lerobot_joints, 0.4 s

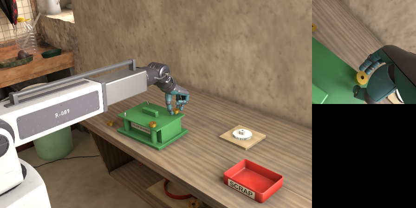R joints 4 85 168 0 -49 1, 805 -29 105, -1 1 -100, 100 -7 -1, 35, tips 16 23 122, 24 73 123, 6 73 123, -9 30 74, -18 31 65. Torso joints 659. Base. Camera -258 -791 743, 70 57 -42, 60 -79 -7
{"j1.pos": 3.5, "j2.pos": 85.3, "j3.pos": 168.2, "j4.pos": 0.4, "j5.pos": -48.7, "j6.pos": 0.5, "grip.pos": 38, "thumb_x.pos": 15.6, "thumb_y.pos": 22.6, "thumb_z.pos": 121.7, "index_x.pos": 23.6, "index_y.pos": 72.6, "index_z.pos": 122.9, "middle_x.pos": 6.1, "middle_y.pos": 72.7, "middle_z.pos": 122.7, "ring_x.pos": -8.6, "ring_y.pos": 29.8, "ring_z.pos": 73.8, "little_x.pos": -17.7, "little_y.pos": 31.2, "little_z.pos": 65.2, "t1.pos": 658.7, "forward.pos": 0.0, "left.pos": 0.0, "turn_left.pos": 0.0}

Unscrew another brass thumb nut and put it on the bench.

{"j1.pos": -4.0, "j2.pos": 85.5, "j3.pos": 198.2, "j4.pos": -32.4, "j5.pos": -66.2, "j6.pos": 64.0, "grip.pos": 37, "thumb_x.pos": 15.4, "thumb_y.pos": 22.4, "thumb_z.pos": 121.7, "index_x.pos": 23.6, "index_y.pos": 72.7, "index_z.pos": 122.9, "middle_x.pos": 6.0, "middle_y.pos": 72.1, "middle_z.pos": 122.7, "ring_x.pos": -8.7, "ring_y.pos": 30.9, "ring_z.pos": 77.8, "little_x.pos": -17.8, "little_y.pos": 32.4, "little_z.pos": 70.3, "t1.pos": 658.7, "forward.pos": 0.0, "left.pos": -0.1, "turn_left.pos": 0.0}
